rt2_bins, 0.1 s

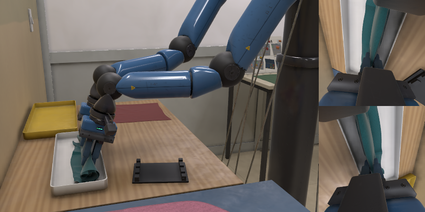R 642 -15 33, 32 0 -95, 95 0 32, 14. L 642 125 33, 33 0 -94, -94 0 -33, 14. Base. Camera 658 983 434, -24 -93 -28, -97 26 -1

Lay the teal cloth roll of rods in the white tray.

0 129 128 128 128 128 128 176 129 128 128 128 128 128 176 128 128 128
